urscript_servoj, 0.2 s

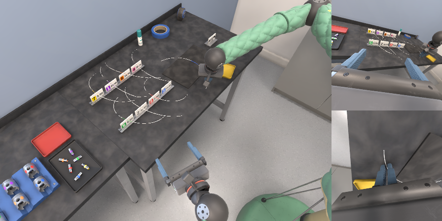R joints 84 86 -94 122 69 -91 127, 574 -581 15, 1 -31 -95, 100 1 0, 7. L joints 60 38 -70 127 23 -37 -128, 690 -96 156, 56 -80 -21, -81 -59 7, 110. Torso joints 561. Camera 675 193 826, 9 -56 -82, -99 -14 -1
servoj([1.4582, 1.4929, -1.6466, 2.1228, 1.2038, -1.5949, 2.2192]) # right
rq_move(239) # right
servoj([1.0486, 0.6702, -1.2266, 2.2096, 0.4077, -0.6467, -2.2412]) # left
rq_move(0) # left
set_torso([0.561])

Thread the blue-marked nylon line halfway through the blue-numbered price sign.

servoj([1.4562, 1.4924, -1.6480, 2.1218, 1.2031, -1.5922, 2.2194]) # right
rq_move(255) # right
